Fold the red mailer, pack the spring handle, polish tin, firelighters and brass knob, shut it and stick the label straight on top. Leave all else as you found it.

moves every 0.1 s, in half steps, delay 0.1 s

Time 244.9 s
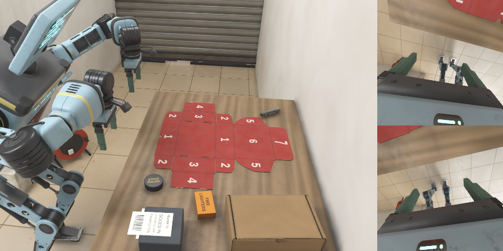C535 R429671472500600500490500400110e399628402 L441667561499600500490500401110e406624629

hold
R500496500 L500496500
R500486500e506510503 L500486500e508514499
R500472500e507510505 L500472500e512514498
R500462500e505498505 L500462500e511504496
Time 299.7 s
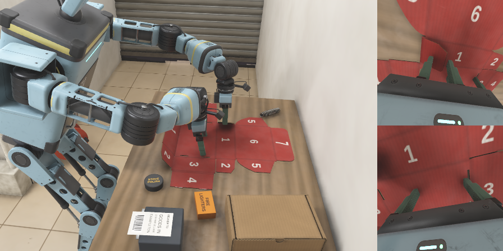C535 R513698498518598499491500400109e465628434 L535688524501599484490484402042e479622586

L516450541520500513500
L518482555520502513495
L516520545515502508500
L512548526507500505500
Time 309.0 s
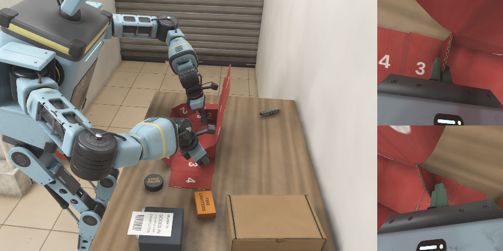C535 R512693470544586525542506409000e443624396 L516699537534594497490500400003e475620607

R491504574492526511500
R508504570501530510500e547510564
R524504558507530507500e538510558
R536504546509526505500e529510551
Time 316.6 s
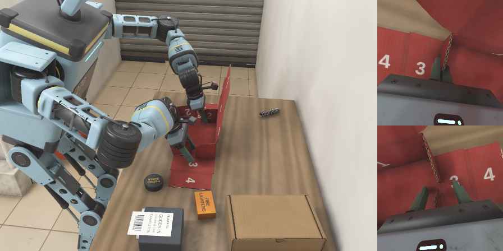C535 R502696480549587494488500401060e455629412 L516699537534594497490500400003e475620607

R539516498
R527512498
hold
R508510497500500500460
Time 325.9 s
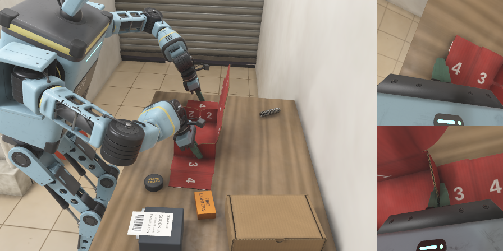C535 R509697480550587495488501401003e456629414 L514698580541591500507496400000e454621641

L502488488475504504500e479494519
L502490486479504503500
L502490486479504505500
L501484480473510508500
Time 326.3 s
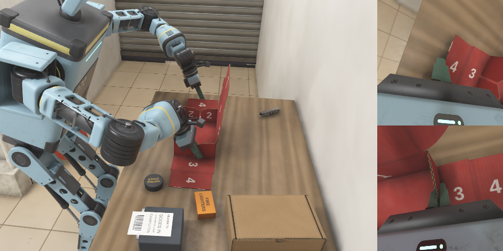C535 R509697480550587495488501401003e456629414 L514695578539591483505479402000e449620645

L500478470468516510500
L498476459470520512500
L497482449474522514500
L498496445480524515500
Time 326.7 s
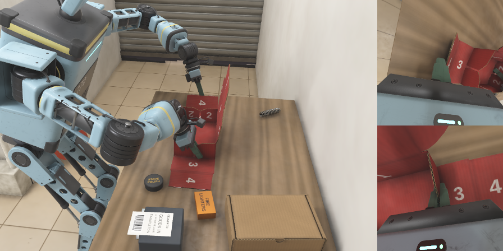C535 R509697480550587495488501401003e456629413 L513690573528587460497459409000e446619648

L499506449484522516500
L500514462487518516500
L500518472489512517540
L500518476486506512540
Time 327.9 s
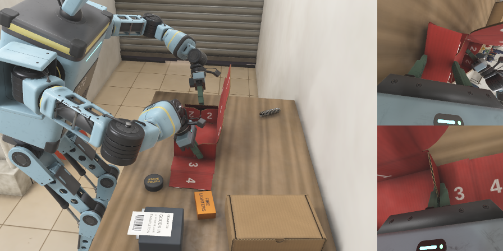C535 R509697480549587494488500401003e456629414 L511686550507571430491431428063e453627640

L492496430529498494500e549458455
L492504432529498492500e550462449
L496510443528498490497e544472446
L503514468528494486500e535476453
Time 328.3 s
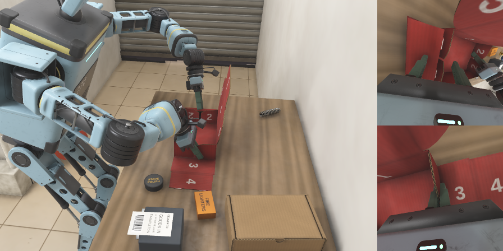C535 R509697480549587494487500401003e456629414 L510685538513586450489451413061e463618631

L507516477527492482493
L512524486527492480500
L515522492528494478495
L518526503528496478500
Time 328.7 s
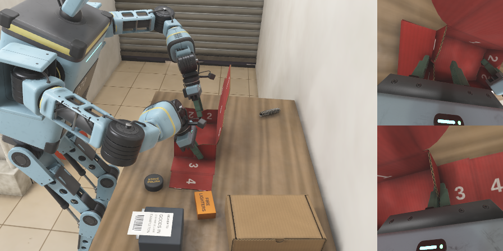C535 R509697480549587494487500401003e456629414 L511688534528591471488473404048e470614620

L521526511528496478487
L520524517526496475500
L516520516524498475500e510502471
L508514511514498484500
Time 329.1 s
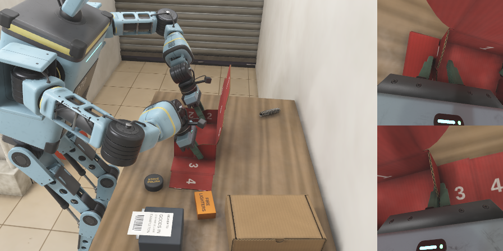C535 R509697480549587494487500401003e456629414 L514693536545588490488495401035e474615613

L505506505505500495500
L504506503
hold
hold
L504504501500500500465
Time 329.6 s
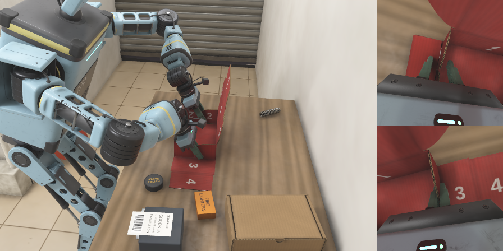C535 R509697480549587494487500401003e456629414 L514694537550586494488500401035e474615610

hold
hold
hold
hold
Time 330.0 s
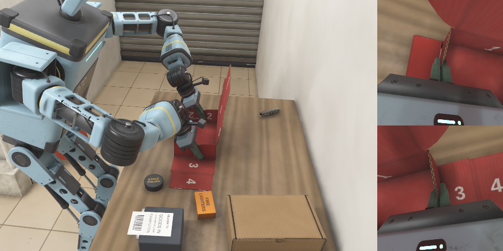C535 R509697480549587494487500401003e456629414 L515694537550586494487500401003e474615610

hold
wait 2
L504502503500498502521
hold
hold
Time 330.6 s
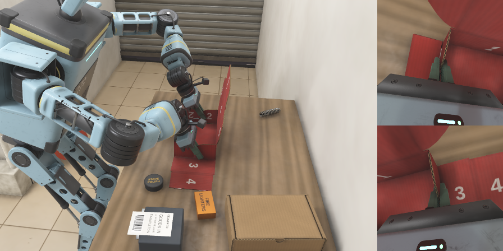C535 R509697480549587494487500401003e456629414 L515694537550586494488500401013e474615610

L502504500500500500500
L502480498
L502438498
L503410507497502504500e493442523
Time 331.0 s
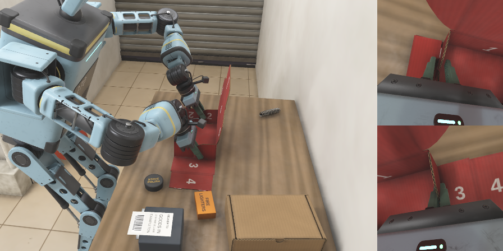C535 R509697480549587494487500401003e456629414 L514690537550586494488500401024e474614611

L501412522495502509500e482442542
L500436544487504516500e466462566
L501468565482506524500
L501496577478506525500
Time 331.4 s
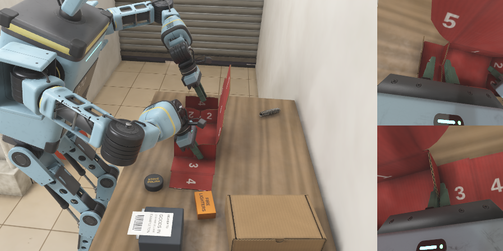C535 R509697480549587494487500401003e456629414 L514673544542590487486492401024e470603620

L501508577476506525500
L499514573474508523500
L502516569471508520500
L502514553478506515500
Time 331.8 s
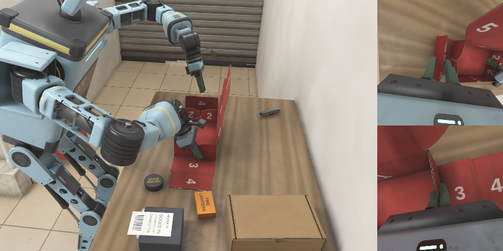C535 R509697480549587494487500401003e456629414 L513674561524592468484471406024e458606638

L502508525489502506500
hold
hold
L504504501
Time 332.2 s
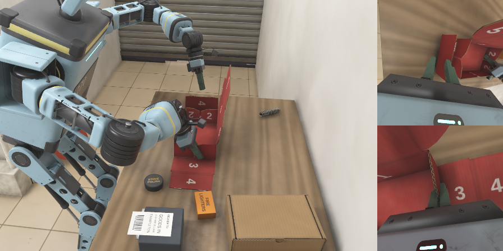C535 R509697480549587494487500401003e456629414 L513675565520590460484463408024e452609644

L504510503497502508531
L503522505491504517500
L502534502485506522500
L502542498477506519500e505528495
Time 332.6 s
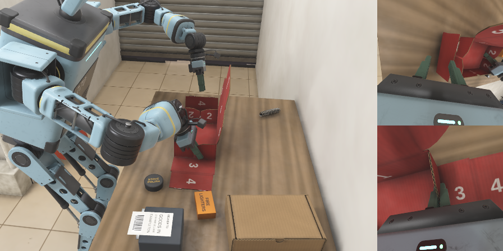C535 R509697480549587494487500401003e456629414 L513678566512589456486458411052e452611643

L503548494474504512500
L503550490471504508500
L503540492477502503500
L503522496490500501500
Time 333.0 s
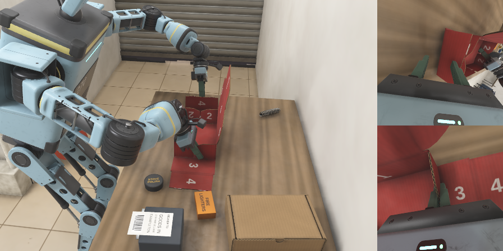C535 R509697480549587494487500401003e456629414 L513688565502579438487439422055e453619642

hold
hold
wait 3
L502502502
hold
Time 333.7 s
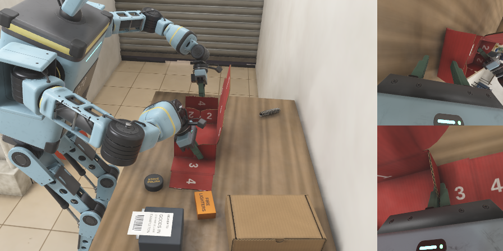C535 R509697480549587494487500401003e456629414 L513689564502577437487437423055e452621642

hold
L504502501
hold
L505502497498500500500
L500508484488500502500
L496514469479500503500
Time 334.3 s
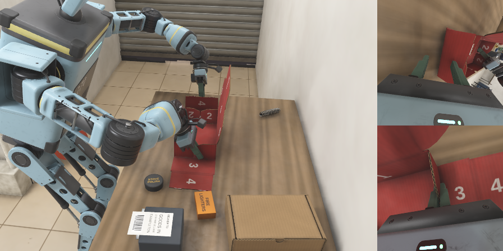C535 R509697480549587494487500401003e456629414 L513689564503577436487437423055e452621642

L495520463475502502500
L498520461477502503500
L499516464479502503500
L499506467482500501500
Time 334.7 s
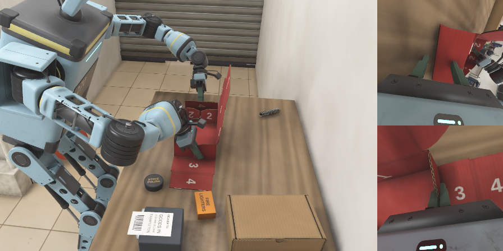C535 R509697480549587494487500401003e456629414 L511692557500565424488425435055e452629640

L500500474486500502500
L500498476490502503504e505506493
L501492480
L501486482
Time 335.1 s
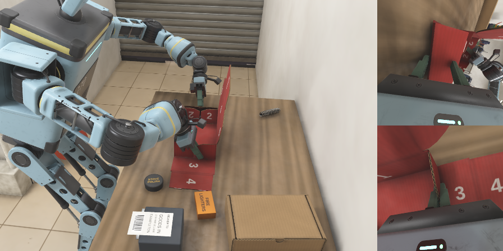C535 R509697480549587494487500401003e456629414 L510692551499556417489418444058e453633638

L501478478502500498500
L500476476508500499500
L500478474516500498500
L500482474523498497500
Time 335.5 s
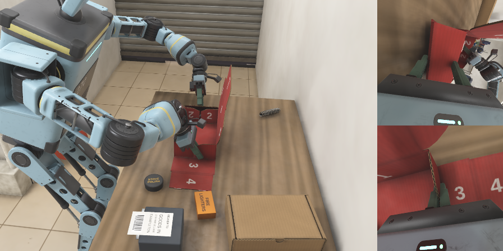C535 R509697480549587494487501401003e456629413 L510688548500559419489420441059e454629638

L503488482516498498500
hold
hold
hold
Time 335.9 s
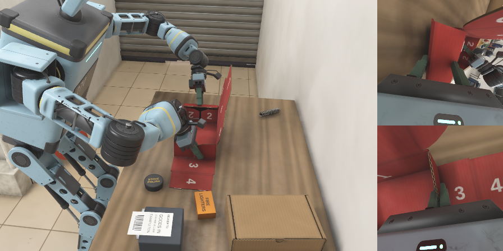C535 R509697480549587494487500401003e456629414 L510685544501568426488427433059e457623637

L504502488512496498500
L503504478523492495500
L502502472525490494500e530446472
L502504474527490492500
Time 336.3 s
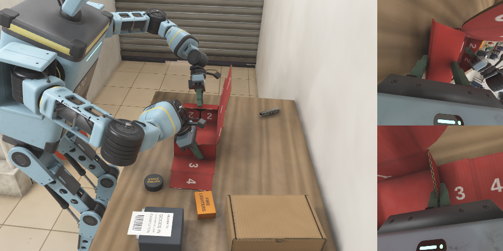C535 R509697480549587494487500401003e456629414 L510685542505574433489433426059e460620635

L499508467530492490500
L498514461534494489497
L500524460534494487500
R502530502 L505532466533492485494
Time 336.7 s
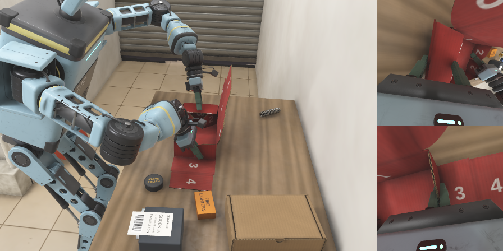C535 R509697480549587494487500401003e456629414 L509684537515586451489452413059e467607626

L511542479533494483500
L518552488535494481490
L525564496535494479500
R508508497500500502500 L510506497500500502500
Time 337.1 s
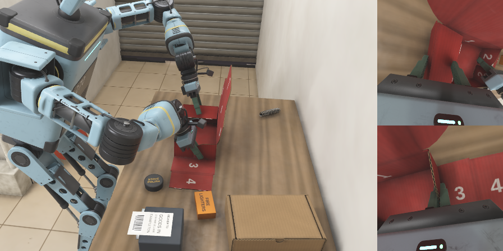C535 R509697480549587494487500401003e456629414 L509684533530590469488471405057e472600616

L508508497495500509500
hold
L507510497502498500510
L501510496504500499503
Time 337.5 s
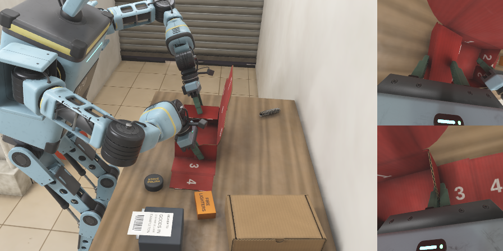C535 R510697479548587494487500401003e456629413 L511683533529590468488470405054e471600617

R502508498
L502504498
hold
hold
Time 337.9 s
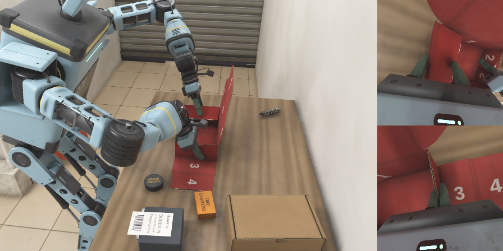C535 R510697479548587494487500401003e456629413 L511684533530590470487472405058e472601616

R502510502
R502514502501500504500
R502520502501500506500
R500526502
R500530500
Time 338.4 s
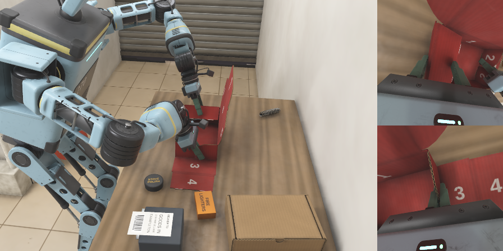C535 R510697479548588494487500401003e456629413 L511684533531590470487472405058e472601616

hold
hold
L501504492497504506500
R500534500 L502502486495506507500
L503502482495506507500
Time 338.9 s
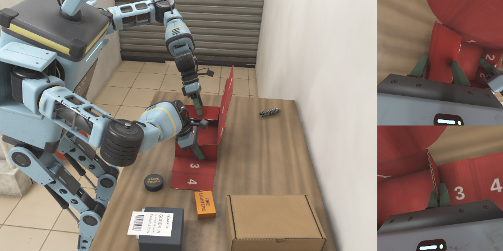C535 R510697479548588494487501401003e456629413 L511684533529591469487472405058e472601616

L503502478495508505500
R502534502
L506502489496502501500
L505502493
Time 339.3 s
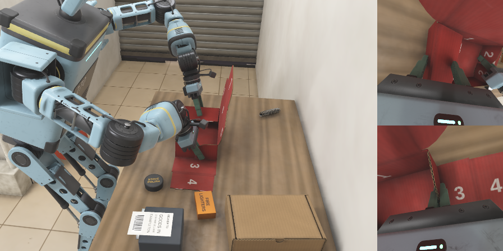C535 R510697479548588494487500401003e456629413 L510684531525591467484471406058e472601615

hold
hold
L505506493498500500497
L507510493502500498500
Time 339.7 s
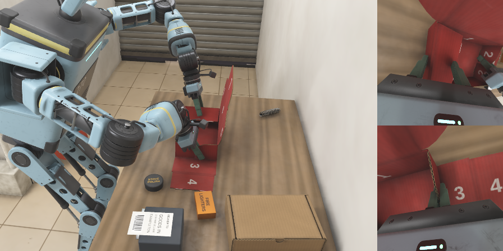C535 R510697479548588494487500401003e456629413 L510684531525591467485470406058e472601615

L507514493505500497500e507496483
L509518493505500495500
L509522493503498494500
L509524491503498494500
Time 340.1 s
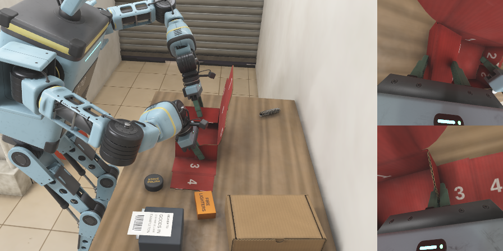C535 R510697479548588494487500401003e456629413 L511685531528592472484475404057e473600612

L509524493505498497490
L509522493507498495492
L510522489505500495497
L509520491503500494500
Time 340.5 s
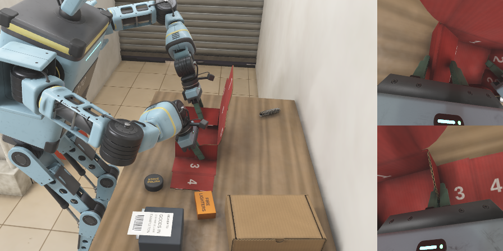C535 R510697479548588494487500401003e456629413 L512688531533592478485482403050e474600609

L509520491503500492500
L509520491505498493490
L511520494505498495500
L511520492505500493500
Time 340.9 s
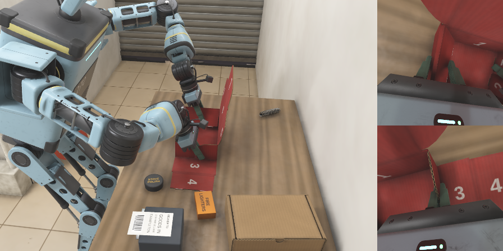C535 R510697479548588494487500401003e456629413 L513690532539591485487489401041e476601606

L511520494505500491500
L513518496505500491497e504506484
L512518498505498491500e505506482
L514516500505498491500
